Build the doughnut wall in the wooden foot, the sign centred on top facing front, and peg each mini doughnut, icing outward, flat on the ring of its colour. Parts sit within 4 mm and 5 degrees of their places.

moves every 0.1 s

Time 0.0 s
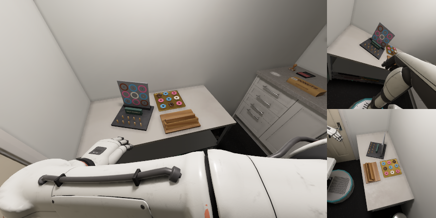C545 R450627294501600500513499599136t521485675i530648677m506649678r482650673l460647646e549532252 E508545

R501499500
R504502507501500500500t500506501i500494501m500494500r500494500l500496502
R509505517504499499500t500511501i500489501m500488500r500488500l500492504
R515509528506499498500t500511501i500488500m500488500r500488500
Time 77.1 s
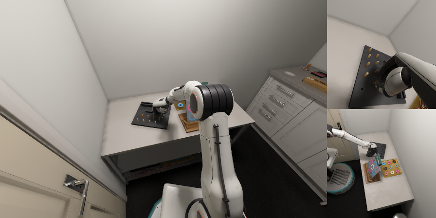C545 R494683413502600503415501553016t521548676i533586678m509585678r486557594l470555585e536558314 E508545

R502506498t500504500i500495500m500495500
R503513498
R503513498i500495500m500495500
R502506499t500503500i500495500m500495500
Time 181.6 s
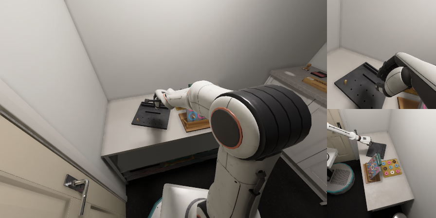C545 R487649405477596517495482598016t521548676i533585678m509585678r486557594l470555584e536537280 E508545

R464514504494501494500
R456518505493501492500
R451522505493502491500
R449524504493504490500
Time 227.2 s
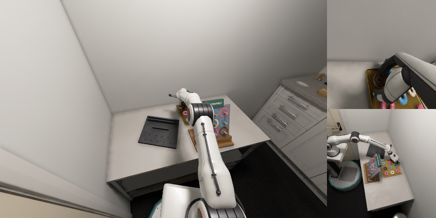C545 R549707463500600500544500590063t521524676i534608678m509608678r486557594l469556584e542597337 E508545

hold
hold
Rt500501500
R501500499
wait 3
Rt500505500i500495500m500495500
hold
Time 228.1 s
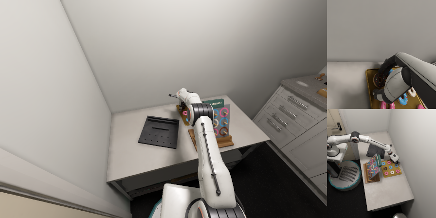C545 R549707463500600500544500590059t521526676i534606678m509606678r486557594l469556584e542597337 E508545

Rt500505500i500494500m500495500
Rt500504500i500494500m500495500
Rt500504500i500494500m500495500
Rt500499500i500494500m500495500
Rt500502500i500498500m499500500
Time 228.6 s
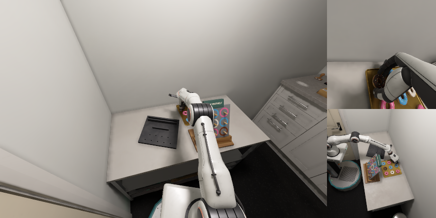C545 R549707463500600500544500590051t521527677i534599679m509600678r486557594l469556584e542597337 E508545

Rr500501498l501500498
R500500498m500501500r500501497l501500497
Rt500505499i499498499m500498499r500501496
Rl500500498
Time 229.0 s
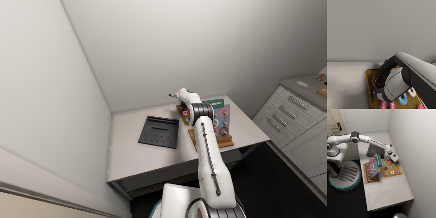C545 R549707463500600500544500590050t521528677i534599678m509600678r486558591l470556582e542597337 E508545

hold
hold
hold
R501486499
R502471498501499500500
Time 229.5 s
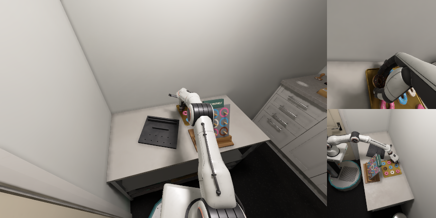C545 R549706462500600499544501590049t521529676i533599678m509599677r486558589l470556581e542596337 E508545

R506455496502499500500
R511451491503499501500
R517449487505498502500
R521451483506498502500
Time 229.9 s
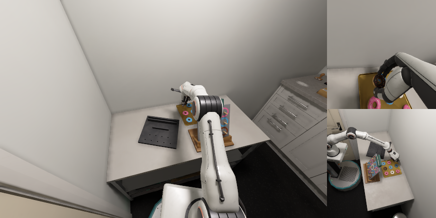C545 R553686460499600505542496591048t521529676i533599678m509599677r486558589l470556581e545579330 E508545

R525452480508498503500
R526454479509498503500
R528454478510499503500
R527455479510499503500
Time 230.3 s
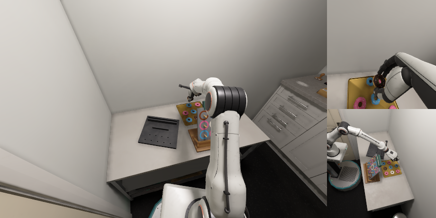C545 R563666453495598519540485590048t521529676i533599678m509599677r486558589l470556581e550561317 E508545

R526456479511499503500
R526456478512499502500
R526457476512499502500
R526458475512500502500
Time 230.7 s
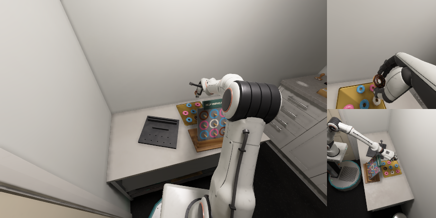C545 R575647445491593536539470587048t521530676i533599678m509599677r486558589l470556581e554548302 E508545

R526461473512500502500
R525463472513500501500
R527465469513500501500
R527468468512500501500
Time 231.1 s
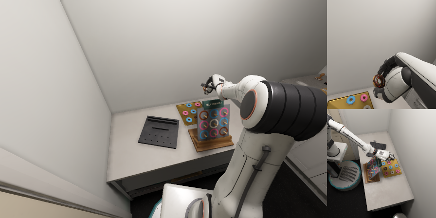C545 R586630434490584554540454580048t521530676i533598678m509599677r486558589l470556581e556540287 E508545

R528472465512501501500
R528476461511501501500
R528483457510502501500
R527490454509502501500
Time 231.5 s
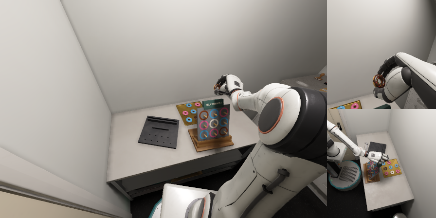C545 R598619418490573567542442570048t521530676i533598678m509599677r486558589l470556581e556536274 E508545

R525501453507503501500
R525509452506503502500
R522518454505503503500
R520525456504503504500
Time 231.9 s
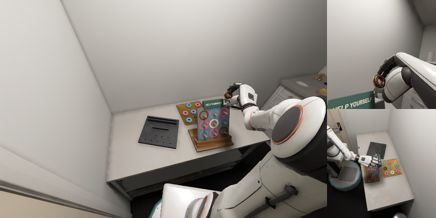C545 R608621399491566575546436561047t521530676i533598678m509599677r486558589l470556581e556534267 E508545

R518532459504502505500
R516537462503502506500
R513541466502502506500
R511544468501502507500
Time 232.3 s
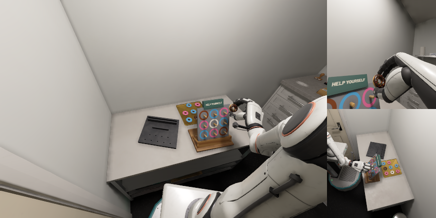C545 R614636382489561579553436556047t521530676i533598678m509599677r486558589l470556581e564536271 E508545

R510546470501502508500
R509548471501502508500
R508548472502502508500
R508549472502502509500
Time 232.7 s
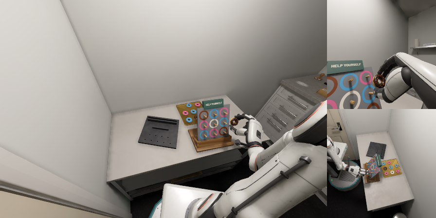C545 R618655370485557581562441552047t521530676i533598678m509599677r486558589l470556581e581544278 E508545

R507548473502503508500
R506546476503503507500
R503540487502502506500
R500534499501502504500
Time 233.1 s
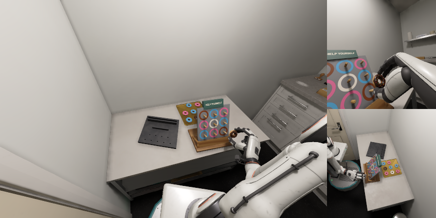C545 R620674361483552584570446547047t521530676i533598678m509599677r486558589l470556581e600560284 E508545

R497524508501501502500
R497514512
R497507511
R498504507
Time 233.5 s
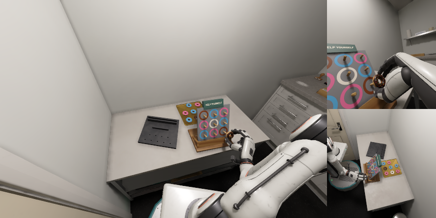C545 R619682365482550585571447546047t521530676i533598678m509599677r486558589l470556581e604567290 E508545

R498501503
hold
hold
hold
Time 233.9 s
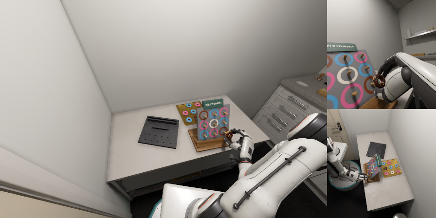C545 R619682366482551584571447546047t521530676i533598678m509599677r486558589l470556581e604568291 E508545

hold
hold
hold
R499500500
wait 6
R496498499500501500500
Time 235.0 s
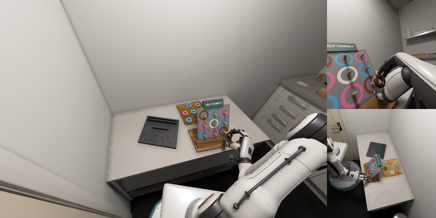C545 R619682366482551584571447546047t521530676i533598678m509599677r486558589l470556581e604568291 E508545

R494497499
R493497499
R495498499501500500500
R497499499
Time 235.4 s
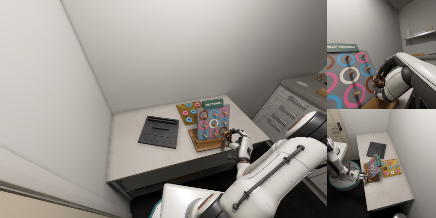C545 R617681366483550585572447545047t521530676i533598678m509599677r486558589l470556581e603567292 E508545

hold
hold
hold
hold
R499501501501501499500
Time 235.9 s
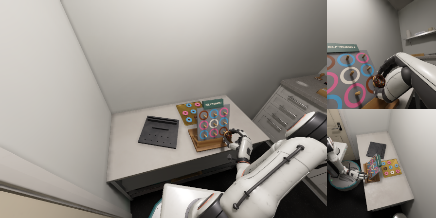C545 R616681366483550585572447545047t521530676i533598678m509599677r486558589l470556581e603567292 E508545

R498503503503502499500
R497504506
R497505509
R497506511
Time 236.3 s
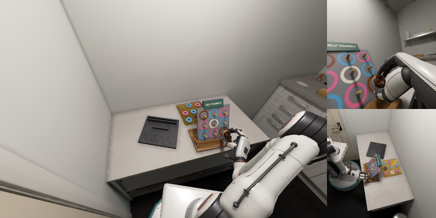C545 R616683369485548587572445543047t521530676i533598678m509599677r486558589l470556581e603571296 E508545

R497507511
R497506511
R497505509
R498504506
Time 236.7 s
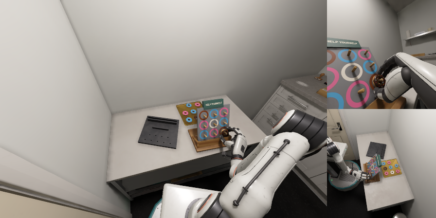C545 R615686373485548587572445543047t521530676i533598678m509599677r486558589l470556581e602574300 E508545

R499504504
R499502502
R499501501
R499500501
hold
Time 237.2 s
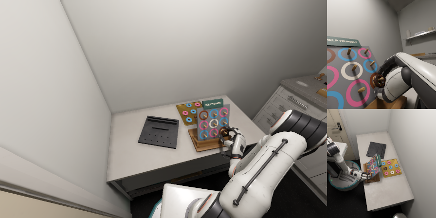C545 R615687374485548586572445543047t521530676i533598678m509599677r486558589l470556581e602575302 E508545

hold
R499500501
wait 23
Rt500501500i500499500
Rt500501500i500499500
Rt500499500i500501500m500501500
Rt500498500i500502500m500502500
Rt500497500i500503500m500503500
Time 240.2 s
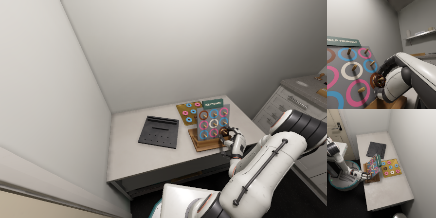C545 R615687374485548586572446543048t521530676i533600678m509600677r486558589l470556581e602575302 E508545

Rt500496500i500503500m500503500
Rt500492500i500507500m500507500r500500502l500500501
Rt500490501i500507500r500500503l500500502
Rt500490501l500500503
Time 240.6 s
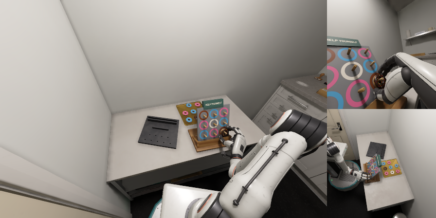C545 R615687374485548586572445543059t521526676i533607678m509607677r486558591l469556582e602575302 E508545

Rt500491502m500502501r499499502
Rt500492501l501500502
Rr500500501
Rr500500501
hold
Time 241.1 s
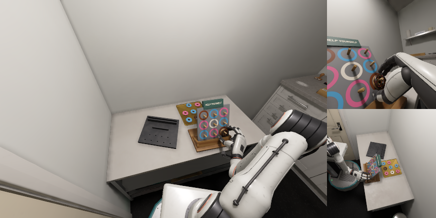C545 R615687374485548586572446543066t521521677i534609678m509609678r486557594l470556585e602575302 E508545

R499497495
R502490484
R505479477t500501500
R507465480499500500500t500505500
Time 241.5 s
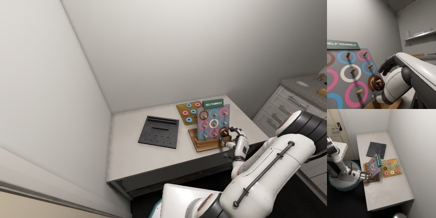C545 R616683369485548586572445543070t521517677i534609678m509609678r486557594l470556585e603571296 E508545

R506455493498498500500t500506500
R504450511498497500500t500505500
R502449524498498500500
R501449529498498500500
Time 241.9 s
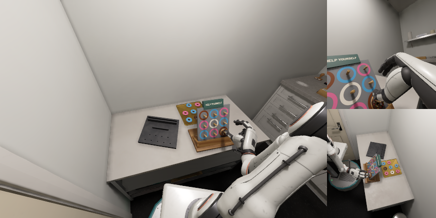C545 R618663372483550585571447546064t522524677i533609678m509609678r486557594l470556585e589552286 E508545

R501448529498498499500
R501450528498499498500
R499449530497500498500
R497451532497500499500
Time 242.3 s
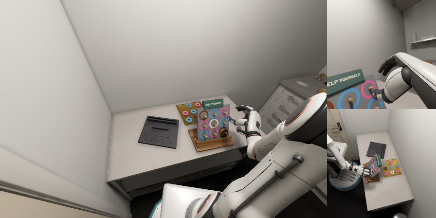C545 R618643385481554582569448550063t522524677i533609678m509609678r486557594l470556585e571540277 E508545

R495452533497499499500
R493455536496499499500
R488460538496499499500
R482466542495499500500
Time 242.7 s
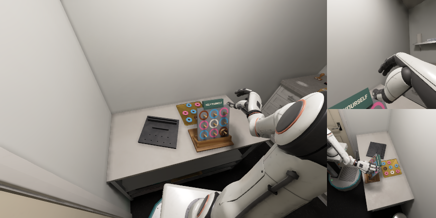C545 R615624400480559578568451554063t522524677i533609678m509609678r486557594l470556585e560536272 E508545

R476477544493499501500
R472491547490499502500
R471507546488500504500
R472520543487501504500
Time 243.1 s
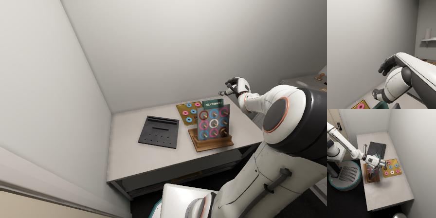C545 R604621420476569568569462562063t522524677i533609678m509609678r486557594l470556585e558537276 E508545

R473529540486502503500
R474535538486503503500
R476538535486503502500
R478539532486503501500
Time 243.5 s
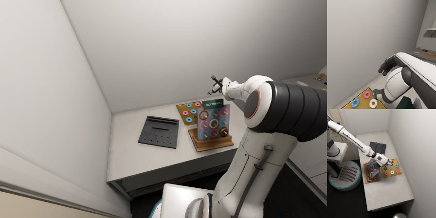C545 R593635435475581553573479566063t522524677i533609678m509609678r486557594l470556585e558542291 E508545

R479538531487504501500
R480538530488505500500
R481538530489506499500
R481537529490506498500
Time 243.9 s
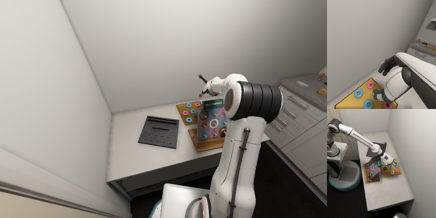C545 R584652447478590539577492563063t522524677i533609678m509609678r486557594l470556585e556553307 E508545

R480538529490506498500
R479540529491507498500
R478541529493507497500
R478540528494508497500
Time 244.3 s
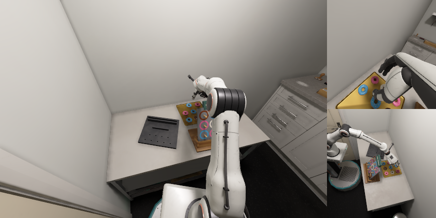C545 R576669459484595528583498556063t522524677i533609678m509609678r486557594l470556585e552569324 E508545

R479541527495508497500
R481541524497508497500
R485540519499507498500
R491536511501504498500
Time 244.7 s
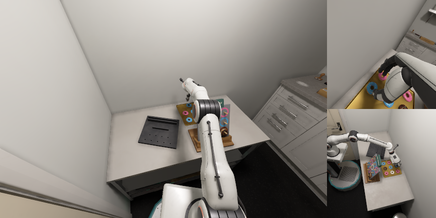C545 R568686469490597523589498546063t522524677i533609678m509609678r486557594l470556585e546593336 E508545

R496531505501502499500
R499522501
R500516500
R501511499
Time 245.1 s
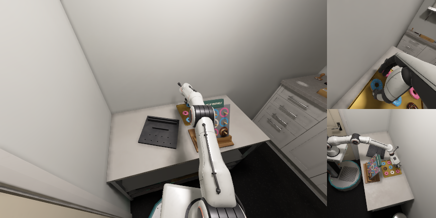C545 R567696471492597524590497544063t522524677i533609678m509609678r486557594l470556585e545602338 E508545

R501507499
hold
hold
hold
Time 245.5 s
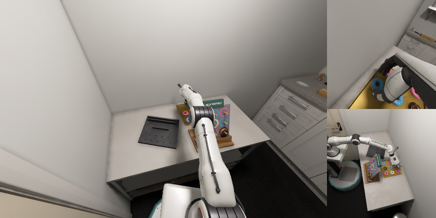C545 R567698471492597524590497544063t522524677i533609678m509609678r486557594l470556585e545603339 E508545

R500499498
hold
R500499499
hold
